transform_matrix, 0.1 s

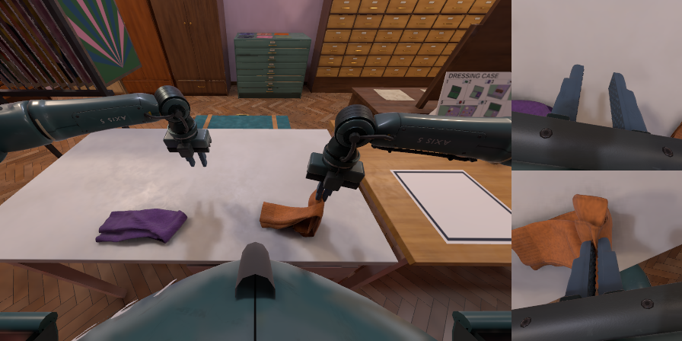R 384 -177 922, 0 0 -100, -31 -95 0, 5. L 515 183 924, 17 0 -99, -1 -100 0, 28. Base. Head 0 45. Camera 110 0 1293, 71 0 -71, 0 -100 0
right matrix: 0.952 -0.306 0.000 0.384 -0.306 -0.952 0.003 -0.177 0.000 -0.003 -1.000 0.922; gripper: 0.005
left matrix: 0.985 -0.012 0.170 0.515 -0.012 -1.000 -0.001 0.183 0.170 -0.001 -0.985 0.924; gripper: 0.028
base: 0.000 0.000 0.000
head: -0.002 0.787

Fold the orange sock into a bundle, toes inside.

right matrix: 0.953 -0.304 -0.002 0.369 -0.304 -0.953 0.001 -0.208 -0.002 -0.001 -1.000 0.889; gripper: 0.000
left matrix: 0.985 -0.012 0.170 0.515 -0.012 -1.000 0.000 0.183 0.170 -0.002 -0.985 0.924
